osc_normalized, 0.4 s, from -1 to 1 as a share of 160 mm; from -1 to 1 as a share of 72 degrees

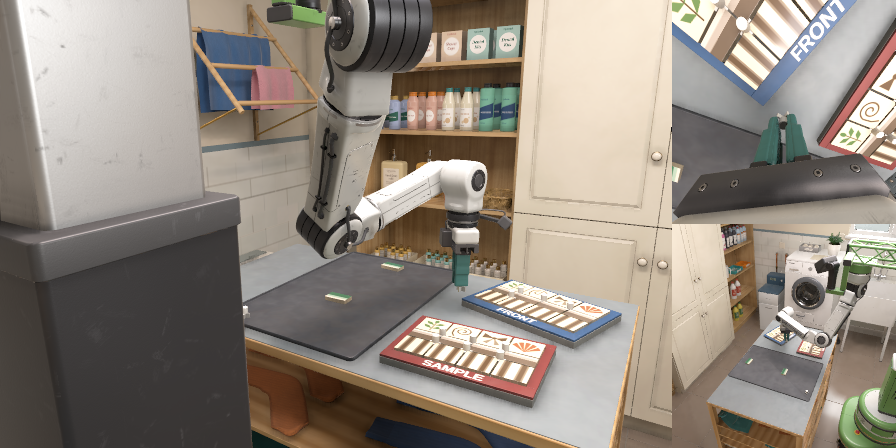R 744 23 81, 0 0 -100, -83 -56 0, 12. Base. Camera -271 -338 472, 80 55 -24, 56 -83 -2

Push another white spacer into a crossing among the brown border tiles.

[0.301, -0.610, -0.010, 0.003, 0.001, -0.071, 0.86, 0.000, 0.000, 0.000]
